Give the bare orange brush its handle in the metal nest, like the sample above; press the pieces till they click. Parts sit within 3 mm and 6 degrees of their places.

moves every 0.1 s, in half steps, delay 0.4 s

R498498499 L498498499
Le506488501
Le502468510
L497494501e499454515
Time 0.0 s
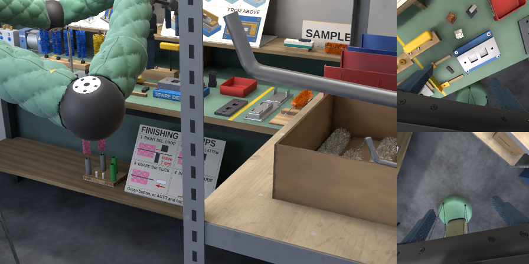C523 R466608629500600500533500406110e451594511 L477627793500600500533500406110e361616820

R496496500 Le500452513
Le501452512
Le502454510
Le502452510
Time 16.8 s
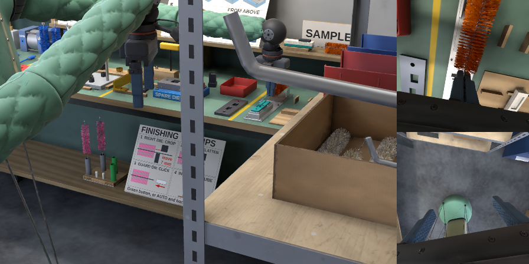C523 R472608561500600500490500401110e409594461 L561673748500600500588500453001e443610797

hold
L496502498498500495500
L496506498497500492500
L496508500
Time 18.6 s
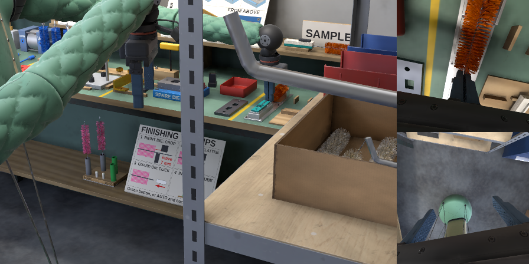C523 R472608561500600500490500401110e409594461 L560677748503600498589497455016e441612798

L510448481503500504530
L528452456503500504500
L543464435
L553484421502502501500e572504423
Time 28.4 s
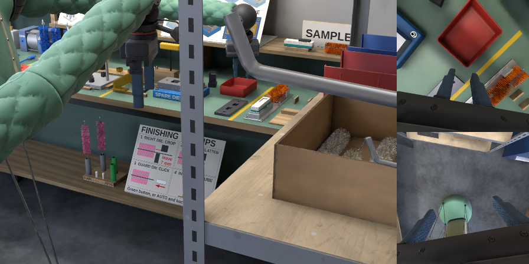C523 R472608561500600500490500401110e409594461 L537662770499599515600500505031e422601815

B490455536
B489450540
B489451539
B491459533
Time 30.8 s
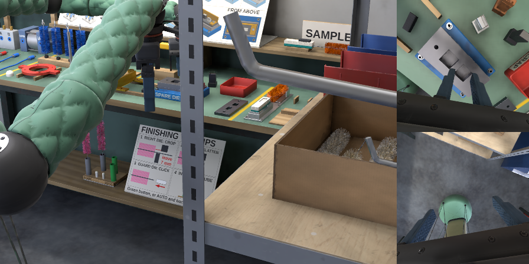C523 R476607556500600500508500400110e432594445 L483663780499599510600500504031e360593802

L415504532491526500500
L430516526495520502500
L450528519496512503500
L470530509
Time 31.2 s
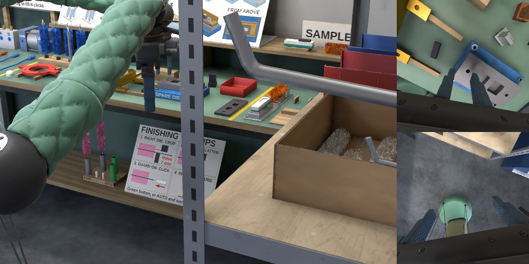C523 R476608555500600500508500400110e432594445 L463664788501600503598500482031e340581805

L484522505
L493512501
hold
hold
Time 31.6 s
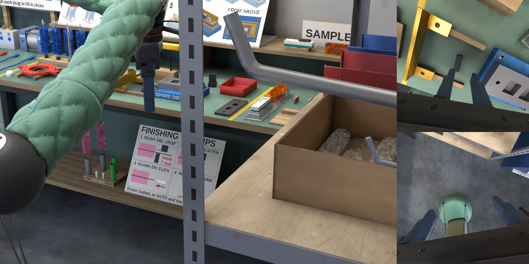C523 R476608555500600500508500400110e432594445 L452669793500600500596500472031e332575805

hold
L494518499500502500500
L493540501500506500500
L495542502
L496530500
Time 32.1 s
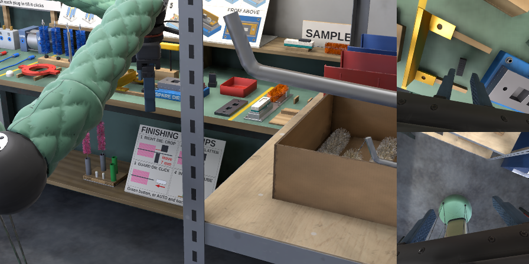C523 R476608556500600500508500400110e432594445 L451671794500600500596500472031e331575805

L497512496
L497500496
hold
L498496499500500500469
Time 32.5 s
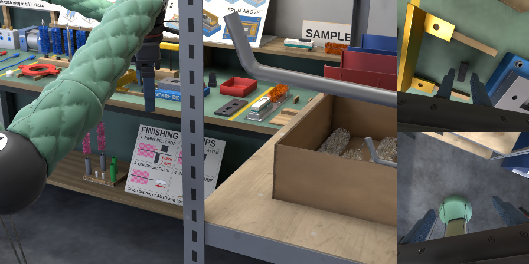C523 R476608556500600500508500400110e432594445 L450680794500600500595500470031e333577805

hold
hold
hold
L499492497
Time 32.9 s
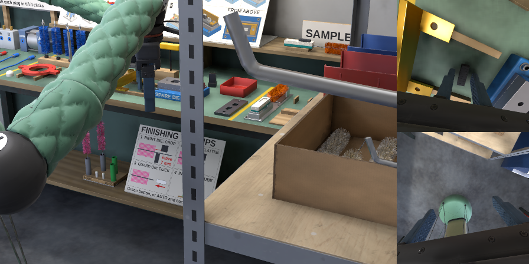C523 R476608555500600500508500400110e432594445 L450681794500600500595500470031e333577805

L499470497
L502446496
L508426493
L518420487
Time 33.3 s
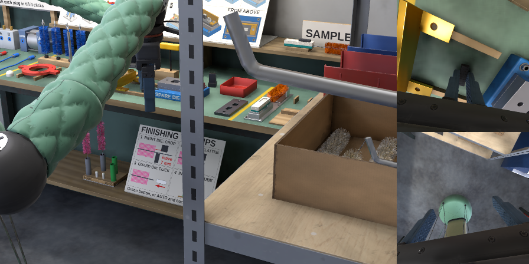C523 R476608556500600500508500400110e432594445 L450681794500600500595500470014e333577805

L547440470500502500500
L574468453500504500500
L588490449502504501500
L593496447500504500500e598566490
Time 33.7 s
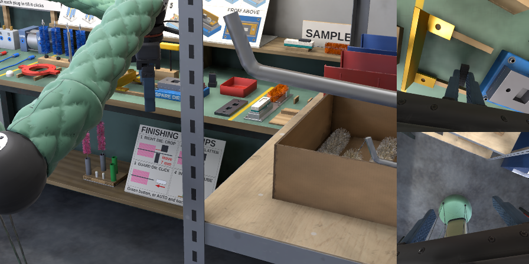C523 R476608555500600500508500400110e432594445 L451669793500600500595500470014e331574805

L592496445501506498500e598558486
L591492444501506498500e601556480
L591494444500504500500e606558474
L590496445501504498500e606550470
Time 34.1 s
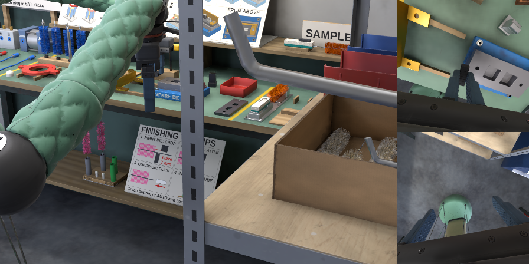C523 R476608555500600500508500400110e432594445 L465663785499600500595500468014e343584805

L591498444501506498500e604550464
L591496446e607546459
L591496446500504500500e607538455
L591496444501506498500
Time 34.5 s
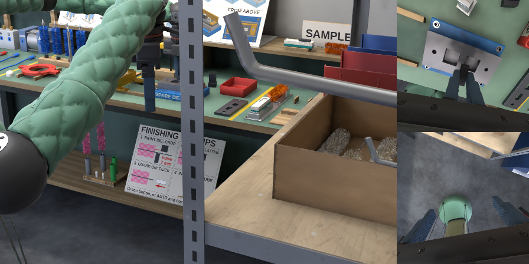C523 R476608555500600500508500400110e432594445 L489663772500600499593500464014e368597800

L590496445503506499500
L592496445501504498500
L591496444501504498500
L590496445501504498500
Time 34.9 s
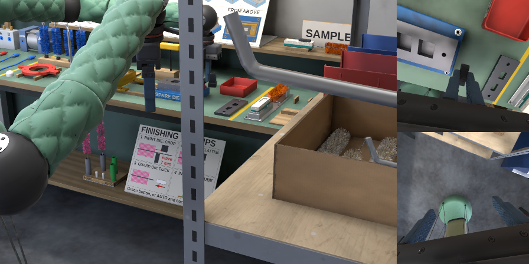C523 R476608556500600500508500400110e432594445 L510663760499600499592500460014e389605791

L592496445501506498500e603510425
L590496445e602502422
L580500451501504498500
L563510461
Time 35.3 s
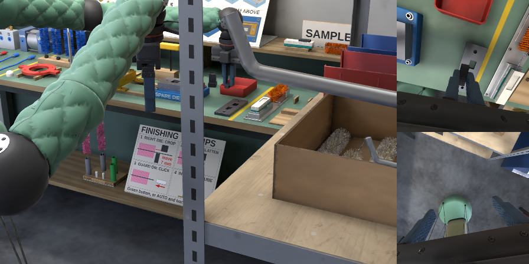C523 R476608555500600500508500400110e432594445 L528663750500600500591500458014e405609782

L540516476501502498500
L520518488
L506512497
hold
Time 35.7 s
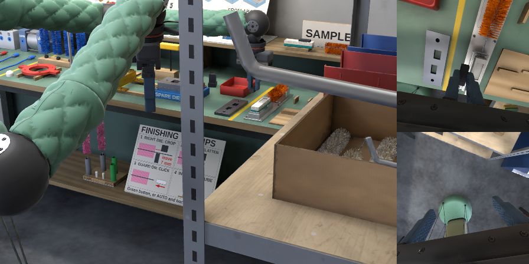C523 R476608555500600500508500400110e432594445 L549664737500600500589500454014e427610765

hold
hold
hold
hold
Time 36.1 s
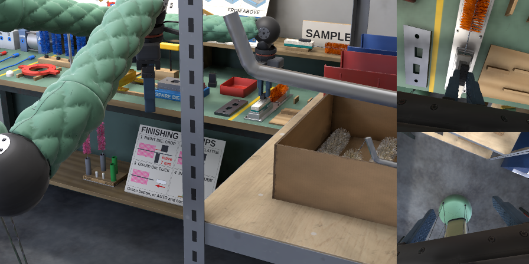C523 R476608555500600500508500400110e432594445 L554668735500600500589500454014e429611762

hold
L497498501
hold
L497496501
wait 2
L495500502
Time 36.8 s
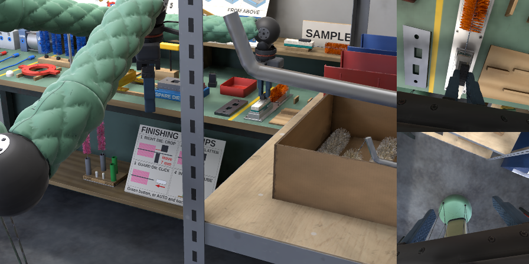C523 R476608555500600500508500400110e432594445 L554668735500600500589500454014e429611762

L494506503
L495508502
L497508501
L497508501
L498510499
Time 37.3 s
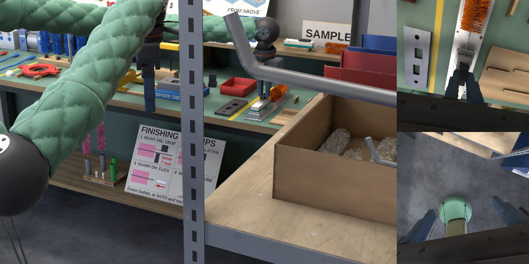C523 R476608555500600500508500400110e432594445 L553668735500600500589500454014e429612763

L496512498
L496514498
L496508500
L497500501
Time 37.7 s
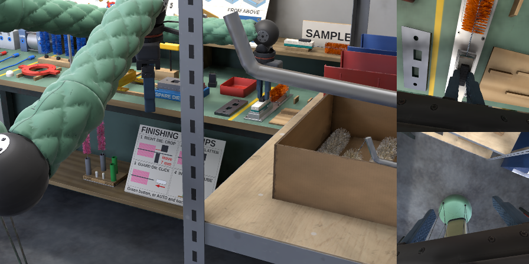C523 R476608555500600500508500400110e432594445 L553671735500600500589500454014e429613762

L497498501
hold
hold
L496494498
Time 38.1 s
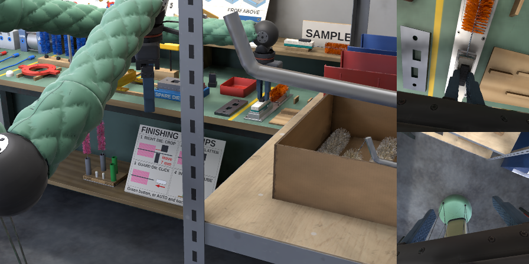C523 R476608555500600500508500400110e432594445 L553671735500600500589499454014e429613762

L496492498
L497492501
hold
hold
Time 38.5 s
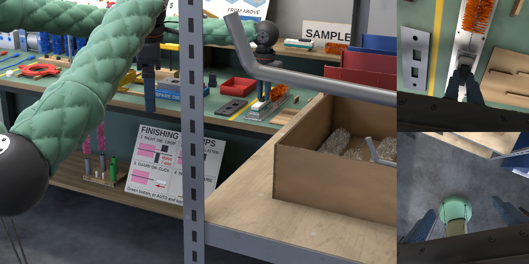C523 R476608555500600500508500400110e432594445 L553671735500600500589500454014e428613762

hold
L498500499
L498504499
hold
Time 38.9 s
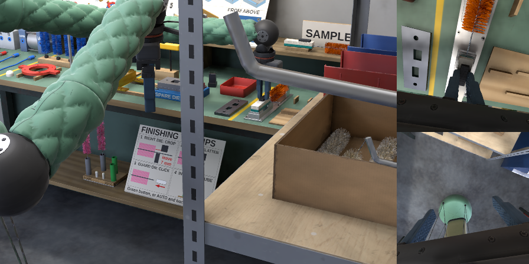C523 R476608555500600500508500400110e432594445 L553670735500600500589500454014e428613762

hold
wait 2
L497498501500500500515
L497498501500500500514
hold
